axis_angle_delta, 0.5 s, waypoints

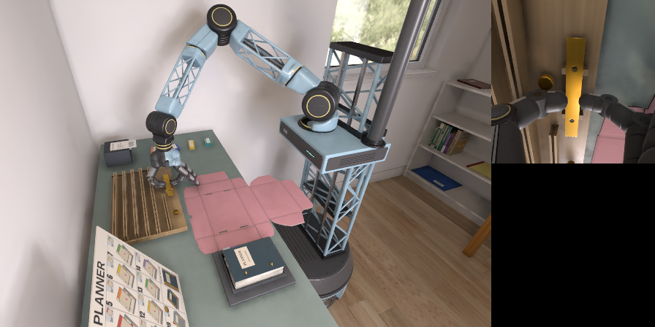R 700 -66 19, 4 1 -100, -100 -1 -4, 13, tips 0 -19 158, 30 118 163, 0 17 160, -30 118 163. Base. Camera 728 865 717, -31 -78 -55, -94 35 3

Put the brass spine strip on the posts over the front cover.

position: 0.0 0.0 0.2; rotation: -0.04 1.00 0.00 2.4; gripper: 0.0; thumb: 0.0 0.3 -0.1; index: 0.0 -0.8 0.5; middle: 0.0 -0.4 -0.2; ring: 0.0 -0.5 0.4
